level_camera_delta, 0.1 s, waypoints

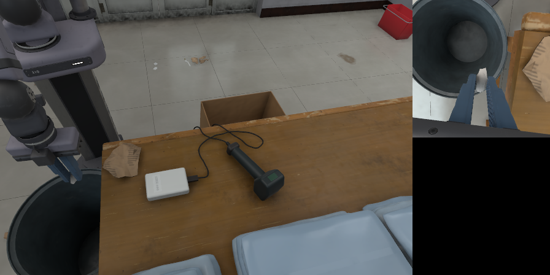R -328 579 311, 0 100 0, 99 0 17, 19. Camera 1357, 3 79 61, 100 -4 0

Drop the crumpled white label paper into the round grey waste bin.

R442637472500502500498
